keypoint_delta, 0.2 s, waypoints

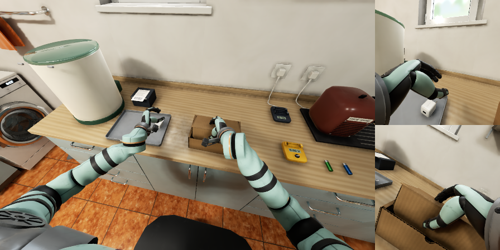R 97 451 386, -27 87 41, 21 -37 91, 56, tips 13 4 105, 18 69 106, 4 76 106. L -135 437 470, 60 48 64, 53 37 -77, 28, tips 13 -19 105, 18 -60 105, 4 -60 105. Base. Head 13 43. Camera 569, -1 74 68, 100 2 0

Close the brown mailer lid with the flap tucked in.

R500501496495497489493514476t500504500i500496500m500495499 L479497526490521485502515489t500501500i500499501m500501500 B500500500
